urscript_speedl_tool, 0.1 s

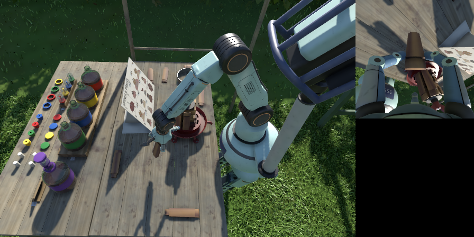R -60 939 574, -10 98 17, -19 -19 96, 99, tips 0 -29 146, 24 17 148, -98 57 127. Base. Camera 1165, 2 79 61, 100 -3 0

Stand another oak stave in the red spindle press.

speedl(in_tool([-0.054, 0.241, -0.029, -0.10, -0.21, 0.65]), a=5)
rq_move(105)
set_thumb([0.000, 0.000, 0.000])
set_index([0.000, 0.000, 0.000])
set_middle([0.000, 0.000, 0.000])
set_base([0.000, 0.000, 0.00])
